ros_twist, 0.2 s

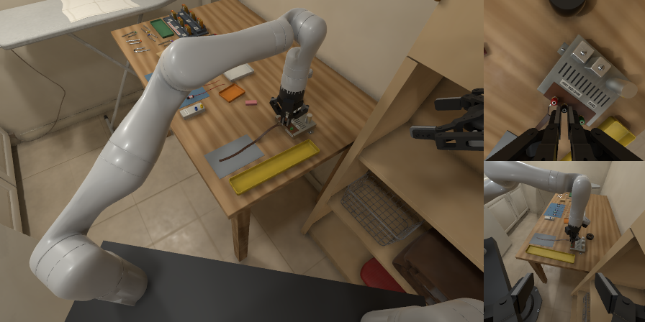R 369 -267 362, 50 60 -62, 79 -61 5, 85. L 628 -43 58, 0 0 -100, -17 -99 0, 9. Camera 14 12 674, 56 9 -83, 16 -99 0

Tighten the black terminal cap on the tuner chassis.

right_twist: {linear: {x: 0.000, y: 0.000, z: 0.000}, angular: {x: 0.00, y: 0.00, z: 0.00}}
right_gripper: {position: 0.085}
left_twist: {linear: {x: 0.000, y: 0.000, z: 0.000}, angular: {x: 0.00, y: 0.00, z: 0.00}}
left_gripper: {position: 0.019}
